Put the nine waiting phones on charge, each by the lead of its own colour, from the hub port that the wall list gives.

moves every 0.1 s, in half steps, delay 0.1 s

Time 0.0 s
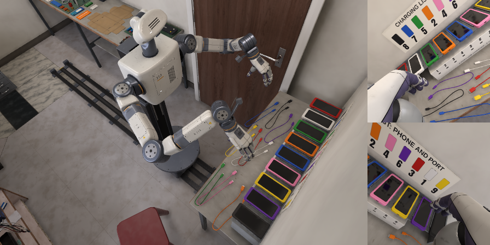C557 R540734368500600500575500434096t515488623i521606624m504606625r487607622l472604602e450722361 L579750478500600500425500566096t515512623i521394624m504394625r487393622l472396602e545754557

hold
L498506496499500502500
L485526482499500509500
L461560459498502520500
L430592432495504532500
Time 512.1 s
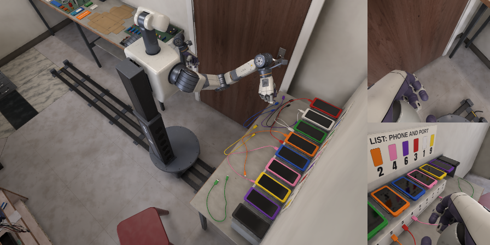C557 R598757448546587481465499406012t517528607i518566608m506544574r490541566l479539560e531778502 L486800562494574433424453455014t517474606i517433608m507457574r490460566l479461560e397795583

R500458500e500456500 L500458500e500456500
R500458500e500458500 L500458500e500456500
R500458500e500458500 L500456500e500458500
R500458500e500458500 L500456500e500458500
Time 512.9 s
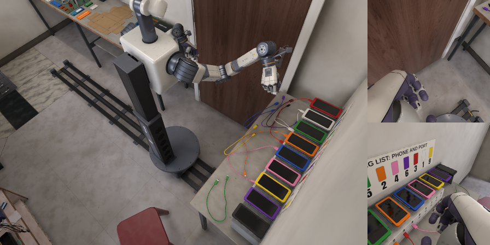C557 R598739448546587481465499406012t517528607i518566608m506544574r490541566l479539560e531759503 L486782562494574433424453455014t517474606i517433608m507457574r490460566l479461560e397777583

R500456500e500456500 L500456500e500458500
R500458500e500456500 L500458500e500458500
R500464500e498460499 L500464500e497458498
R500474500e492468498 L500474500e493462496
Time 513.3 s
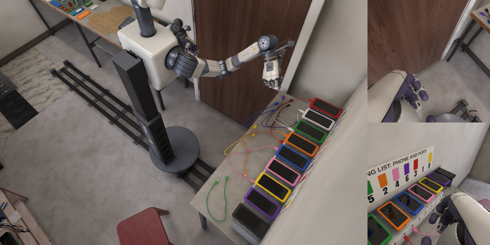C557 R598730448546587481465499406012t517528607i518566608m506544574r490541566l479539560e531750503 L486773562494574433424453455014t517474606i517433608m507457574r490460566l479461560e397768583

R500488500e494482499 L500488500e496478495
hold
hold
hold
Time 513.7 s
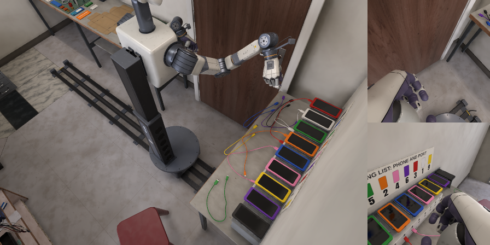C557 R598728448546587481465499406012t517528607i518566608m506544574r490541566l479539560e530746502 L486771562494574433424453455014t517474606i517433608m507457574r490460566l479461560e396763582

hold
hold
R499498495500502500500
R498500480501508498500
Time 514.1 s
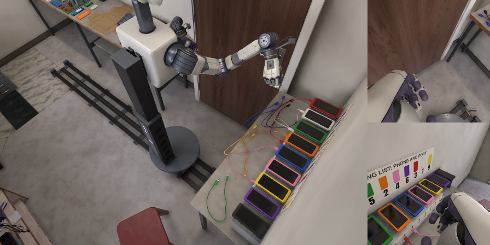C557 R598728448546587481465499406012t517528607i518566608m506544574r490541566l479539560e530746502 L486771562494574433424453455014t517474606i517433608m507457574r490460566l479461560e397763582

R496502459502516497500e514490496
R491502435503526495500e520484498
R483506414501534494500e526480494
R472512396501542494500e533476491
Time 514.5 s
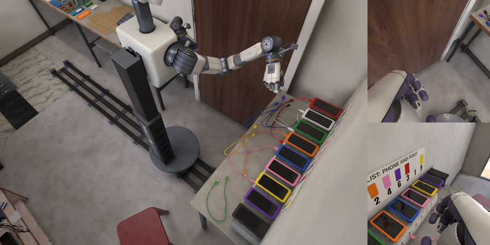C557 R597728438546586476452501412012t517528607i518566608m506544574r490541566l479539560e533744502 L486771562494574433424453455014t517474606i517433608m507457574r490460566l479461560e396763582

R460520385504548493500e536472489
R448530382506552494500e540466486
R434540382506554497500e541464484
R423550389504556500500e542462483
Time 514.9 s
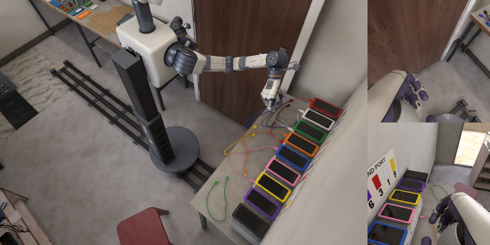C557 R588734413539585464425506434013t517528607i518566608m506544574r490541566l479539560e540739499 L486771562494574433424453455014t517474606i517433608m507457574r490460566l479461560e396763582

R413560402505554503500e539462481
R409570418507552504500e537460480
R410574439508546507500e534460480
R414576457508542509500e532462481
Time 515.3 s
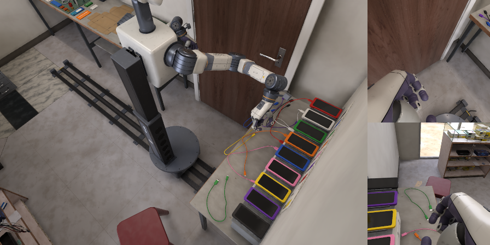C557 R570747394522587457406508467013t517528607i518566608m506544574r490541566l479539560e549731496 L486771562494574433424453455014t517474606i517433608m507457574r490460566l479461560e396763582

R418574474510536510500e529464482
R431568488509528508500e523470483
R444560498509522508500e517476487
R459544504508518507500e513480489
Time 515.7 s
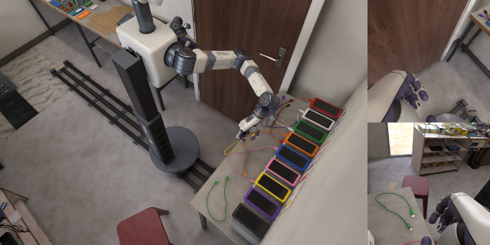C557 R553762389507591460401503490013t517528607i518566608m506544574r490541566l479539560e554723492 L486771562494574433424453455014t517474606i517433608m507457574r490460566l479461560e397763582

R472532505504512505500e509486492
R484518504503506502500e506490497
R492506502502502501500
hold
